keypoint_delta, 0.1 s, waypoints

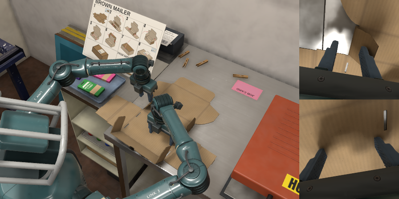R 45 1026 713, 1 100 1, 79 0 -61, 91. L -20 985 895, 9 99 11, 79 0 -62, 40. Base. Camera 1041, 0 75 66, 100 0 0

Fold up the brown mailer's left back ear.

R500518501495501497503499493 L517530487503499495497500501 B500500500
